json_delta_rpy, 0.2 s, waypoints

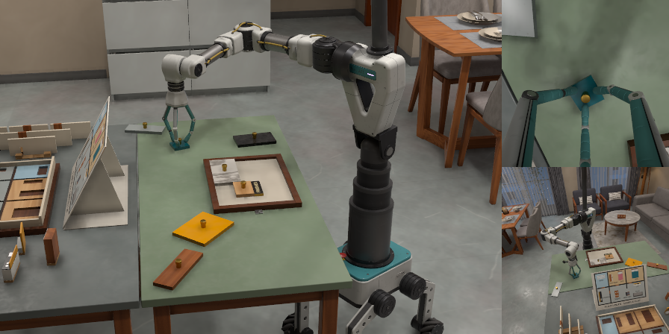R 481 -541 18, 0 0 -100, -29 96 0, 35, tips 0 -24 199, 20 12 199, -21 12 199. Base. Camera 1817 1578 1121, -56 -71 -44, -78 62 -1

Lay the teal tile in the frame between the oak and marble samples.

{"arm": {"position": {"x": 0.0, "y": 0.1, "z": 0.1}, "grip": 0.10, "thumb": {"thumb_x": 0.0, "thumb_y": 10.0, "thumb_z": 0.0}, "index": {"index_x": -10.0, "index_y": -6.0, "index_z": 0.0}, "middle": {"middle_x": 9.0, "middle_y": -5.0, "middle_z": 0.0}}, "base": {"forward": 0.1, "left": 0.0, "turn_left": 0.0}}
